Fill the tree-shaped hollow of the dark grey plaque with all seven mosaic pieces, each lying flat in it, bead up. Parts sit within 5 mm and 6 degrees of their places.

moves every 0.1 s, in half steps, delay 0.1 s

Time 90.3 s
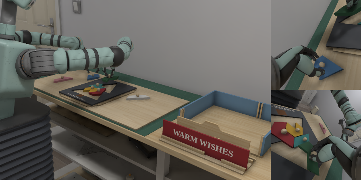C519 R465626662504600503406503534009t513528605i521547605m506551605e476579583 L437634706500600500406500467039t512487605i520435605m505435605e341582694

R499526496
R499528496 L499498498
R499518498
R499508498
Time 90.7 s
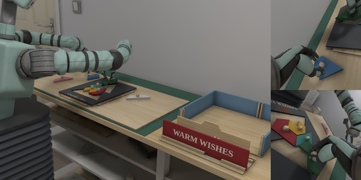C519 R465631662504600503405503532009t513528605i521547605m506551605e475583584 L437634706500600500406500467039t512487605i520435605m505435605e341582694

hold
hold
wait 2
R499496496 L499498496
R501496496 L501498496
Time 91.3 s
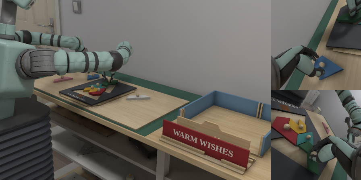C519 R465633662504600503405503532009t513528605i521547605m506551605e475584584 L437634706500600500406500467039t512487605i520435605m505435605e341582694

hold
hold
hold
R497496497501498502500t502509497 Lt500493500i500505500m500505500
R494496496501496502500 L497502497
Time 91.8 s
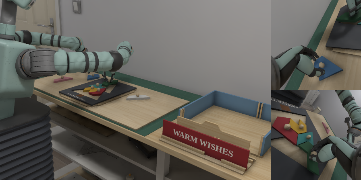C519 R465633662504600503405503532009t513528605i521547605m506551605e475584584 L437634706500600500406500467039t512486605i520435605m505435605e341582694

R494498496501496502500 L499506496t500493500m500505500
R497500497 L499506496t500495500i500504500m500505500
R499502498 L499506498t500495500i500504500m500505500
R499502498 L499506498502500499500t500495500i500504500m500505500
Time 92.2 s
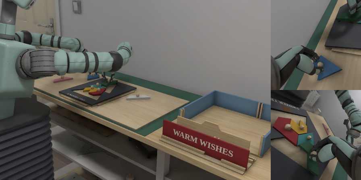C519 R465633662503600503405502530008t514528604i521548605m506551605e475585584 L437636705500600500406500467024t513478605i520441605m505442605e341583694

R497502497500502500500 L497508499t500495500i500504500m500505500
R494500494 L497508497t500495500i500504500m500505500
R494498494500502500500 L497504497t500495500i500504501m500505500
R499500496 Lt500494500i500504501m500505500
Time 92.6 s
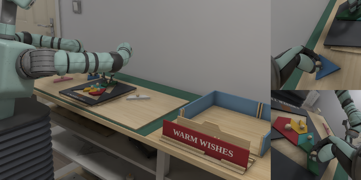C519 R464634661503600503405502531008t514528604i521548605m506551605e475585584 L437638705500600500406500467013t513473605i520446605m505448605e341584694

R499500496 L499498498t500500499i500505500m500500499
R497500497 Lt500500499i500507499m500500499
R499502498 Li500507499
R499502498 Lt500495499i499501499m500502499
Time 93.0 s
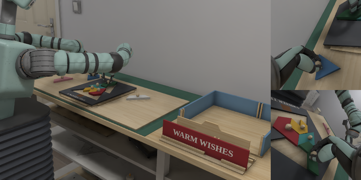C519 R464635661503600503405502531008t514528604i521548605m506551605e475586583 L437638705500600500406500467011t513473605i521451606m505448605e341584694

R497502499t500508498 L497494499t501490498i499502499m500504499
R497502499500502500500 L497488499t501491498i499501499
R497502499 L499486498t501493498i499503499
R499502498 L499486498
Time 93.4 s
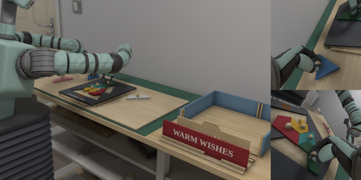C519 R464636661503600503405502532009t513528604i521548605m506551605e475586584 L437637706500600501406500467009t513471605i521451606m506448605e341584694

L499488496
R499498496 L497492497
L497494499
Lt500493498
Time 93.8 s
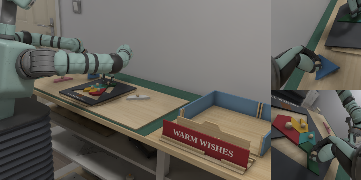C519 R464637661502600503405501532008t513528604i521547605m506551605e475587584 L437636705500600500406500467009t513471605i520451606m506448605e341583694

Li499504499
Rt500504499i499498500m500498500 L499492496m499505498
R497496499t500499500i500499500m500499500 L499484496t501492498
Ri500501500m500501500 L499470496
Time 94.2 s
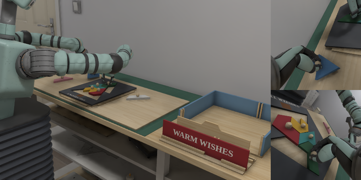C519 R464637661502600503405501532009t513528605i521548606m506551605e475587584 L437635705500600500406500467009t513471605i520451606m505448605e341583694

Rt500499500i500502500m500502500 L498454494500502500500
R499496496t500498500i500503500m500503500 L497452480500510500500
Rt500497500i500503500m500503500 L492466460500522500500
R499492498t500492500i500511500m500508500 L490482438500534500500
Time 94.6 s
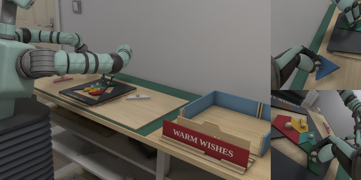C519 R464636661503600503405502532014t513525605i521550606m506554605e475587584 L437627702500600501404500472009t513471605i520451606m505448605e340579694

R497484499t500488500i500515500m500512500 L488492419499546498500t500491497i499504498e494502502
R501472496502502499500 L486496407499552498500
R505458490502506499500i499507500m500505500 L485496404500554500500
R516458479500520500500t500498500 L486496401500554500500
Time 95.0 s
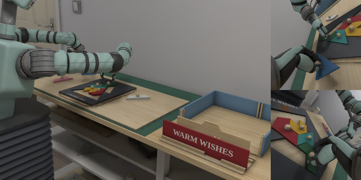C519 R465632661503600503406502533037t513514605i521564606m506565605e476585583 L434626685501600501400501507008t512471605i520451605m505448605e337578695

R534474464501538502500 L486498401499556498500
R551488448501552502500e535486420 L486498401499556498500
R563494437501562502500e533484403 L488498400500554500500
R568496433501568502500e528482399 L486498401500554500500
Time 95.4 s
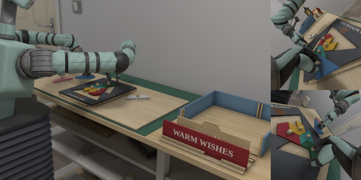C519 R473628653503600503421501561039t513513605i520565606m506565605e482581570 L432626664503600501412502547008t512471604i520451605m505448605e339581695

R568498433501570504500e519480404 L484498402500556500500
R568498435499572504500 L487498409500552500500
R568496435499572503500 L488496419500544500500
R566498434499568503500 L489498440500534500500
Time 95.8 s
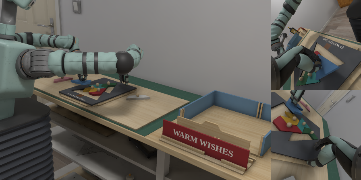C519 R489628638502600501464499593039t513513605i520565606m506565605e487576547 L429626643503600500436502577008t512471604i520451605m505448605e347584692

R564498437499566503500 L492498467499520498500
R554506449501558502500 L495508485497508499500
R538518463501544502500 L496522495498502501500
R524524477498526501500 L498528501
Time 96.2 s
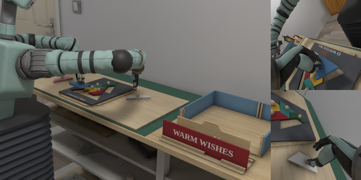C519 R501629627501600501506499600039t513513605i520565606m506565605e486570533 L428627636504600500447502585008t512471604i520451605m505448605e351586690

R510522488497512499500 L498522501
R501512496 L497512499
R496502499
L496498499
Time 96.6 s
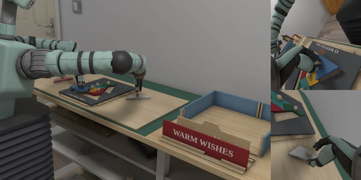C519 R505634623500600500518500598039t513513605i520565606m506565605e486571531 L428632636503600499447502585008t512471604i520451605m505448605e351589690

hold
R498496501
hold
hold
L496498501
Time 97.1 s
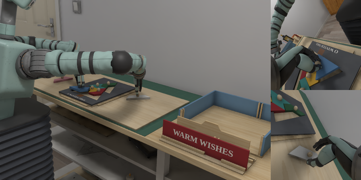C519 R505634623500600500518500598039t513513605i520565606m506565605e486571531 L428632636503600499447502585008t512471604i520451605m505448605e351590690

hold
hold
L498496501
hold
Rt500504500i500497500m500497500
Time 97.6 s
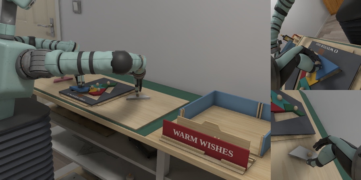C519 R505634623500600500518500598039t513513605i520565606m506565605e486571531 L428632637503600499447502585008t512471604i520451605m505448605e351590690

R496500501t500506500i500494500m500495500 L496498499503500497500
R496504501501500502500t500506500m500495500 L496498499507502495500
R496506501t500505500i500494500m500494500 L496500499
R496506501t500505500i500494500m500494500 L497504499
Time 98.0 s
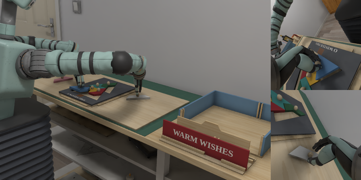C519 R505635624500600500518500598029t513519605i520560606m506560605e486571531 L428632637505600502448501585008t512471604i520451605m505448605e351589690

R496508499t500505500i500494500m500494500 L498504501
R496508499t500505500i500494500m500494500 L498504501
R496506501t500505500i500494500m500494500 L498500501
R498504501t500506500i500494500m500494500 L499498503
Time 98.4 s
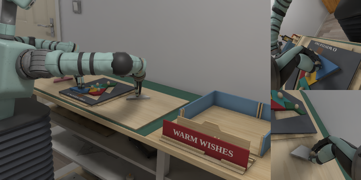C519 R505638624499600500518500598016t513524605i520553606m506553606e486572532 L428634637505600502448501585008t512471604i520451605m505448605e351590690

R497502499t500506500i500493500m500494500 L501498504500502500500m500506497
Rt500502499i500497499m500498499
Rt500506498i499497498m499497498 L500498500
Rt501510496i499496497m499496497 L498500501
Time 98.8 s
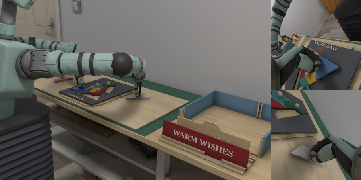C519 R505638624500600500518500598010t513526605i520549606m506550606e486573532 L429634638505600502449501586008t512471605i520451605m505449605e351591690

Ri499496498 L498502501
L497504499
R497490499t500508498 L497506499
R498486501i499495499 L496504499
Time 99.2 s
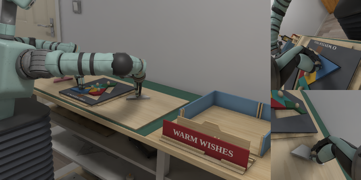C519 R505638624499600500518500598009t513528604i520549605m505549605e486573532 L429635638505600502449501586008t512471605i520451605m505449605e351591689

R496484501 L496502499
R496484499 L498502501
L498500501
Lt499492497m500505498
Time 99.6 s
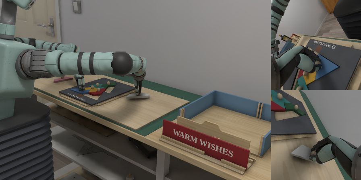C519 R505636624500600500518500598009t513527604i520549606m505549605e486572532 L429637638505600502449501586008t512471604i520451605m505449605e351592689

hold
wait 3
R496496501
hold
R496496501
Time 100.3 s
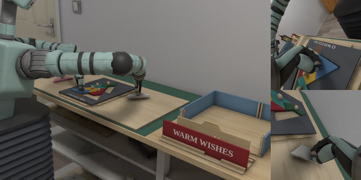C519 R505636624499600500518500598009t513527604i520549606m505549605e486572532 L429637638505600502449501586008t512471604i520451605m505449605e351592689

hold
hold
R497488499 L497496499t500494499i500502500m500504499
R496476499 Lt500498500i500501500m500501500
R494460502 Lt500501500i500499500m500499500
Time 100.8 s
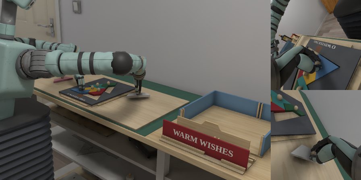C519 R505635624500600500518500598009t513527604i520549606m505549605e486572532 L429636638505600502449501586009t512471604i520451605m505448605e351592689

R492450503500496500500
R484458508500486500500e501488508 Lt500502500i500498500m500498500
R472474516500476500500e502494518 L496496499t500502500i500497500m500497500
R458488526500464500500 L498488501t500506500i500493500m500494500
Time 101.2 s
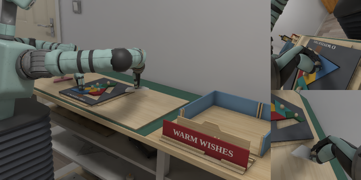C519 R502627625500600500511500599009t513527604i520549606m505549605e485568531 L429637638505600502449501586013t512473605i520449605m505446605e351592689

R451492528500456500500 L498478501t501512500i500488500m500489500
R445498530500452500500 L493466505500496500500t501512500i500488500
R446498532500452500500 L486454515500490500500
R446496532500454500500 L473464537499474498500
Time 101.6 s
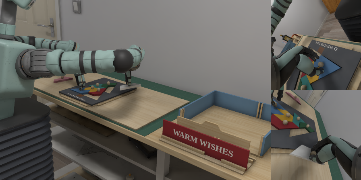C519 R492626632500600500478500597009t513527604i520549606m505549605e486571537 L428631639505600503447500585035t513484605i520437605m505436605e351589690

R444496533501452502500 L458482560497456499500
R444496533499452503500 L445492577496444499500
R446496532498452501500 L438496588496436501500m501500500
R448496532500454500500t502509497i499495498m500497499 L437498592498434501500
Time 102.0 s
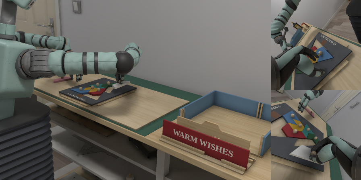C519 R480626639499600499444500583009t513527604i520549606m505549605e487576548 L419628653505600502421502561039t513487605i520435605m505435605e335584695

R447496530501454502500 L437498592498434501500
R452498526501458502500 L437498592497432503500
R461498522502466499500e489506553 L439498592497432503500
R475498513500478500500 L441498589497434503500
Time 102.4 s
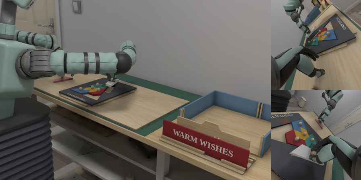C519 R469626646498600499420499560009t513528604i520549605m505550605e485579560 L405628674503600502401502513039t513487605i520435605m506435605e312578696

R487500505500488500500 L444502582497438503500
R494514500 L457512564499452503500
R499528498 L471524544501466502500
R501526497 L485524522501482502500
